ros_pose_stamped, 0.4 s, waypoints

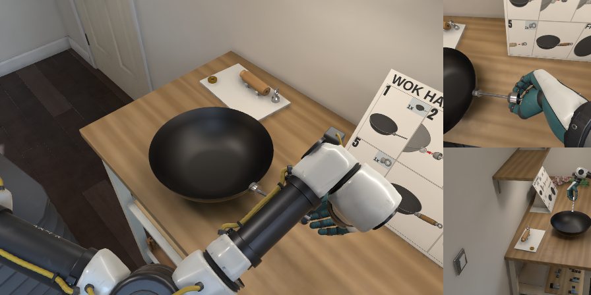R 427 -570 125, -17 61 -77, 80 -37 -47, 26, tips 15 26 124, 21 66 126, 4 68 125, -12 61 122, -28 63 109. Base. Camera 34 -682 732, 53 42 -74, 59 -80 -3
pose: {position: {x: 0.4269, y: -0.5697, z: 0.1247}, orientation: {x: -0.824, y: -0.457, z: -0.080, w: 0.327}}
gripper: {position: 0.0259}
thumb: {thumb_x: 0.0152, thumb_y: 0.0262, thumb_z: 0.1239}
index: {index_x: 0.0211, index_y: 0.0664, index_z: 0.1256}
middle: {middle_x: 0.0040, middle_y: 0.0678, middle_z: 0.1255}
ring: {ring_x: -0.0124, ring_y: 0.0614, ring_z: 0.1218}
little: {little_x: -0.0277, little_y: 0.0634, little_z: 0.1093}
base: {forward: 0.0000, left: 0.0000, turn_left: 0.000}

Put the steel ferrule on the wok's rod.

pose: {position: {x: 0.4422, y: -0.5006, z: 0.0998}, orientation: {x: -0.823, y: -0.456, z: -0.081, w: 0.328}}
gripper: {position: 0.0111}
thumb: {thumb_x: 0.0162, thumb_y: 0.0442, thumb_z: 0.1188}
index: {index_x: 0.0207, index_y: 0.0547, index_z: 0.1224}
middle: {middle_x: 0.0047, middle_y: 0.0606, middle_z: 0.1231}
little: {little_x: -0.0276, little_y: 0.0637, little_z: 0.1093}
base: {forward: -0.0001, left: 0.0000, turn_left: 0.001}
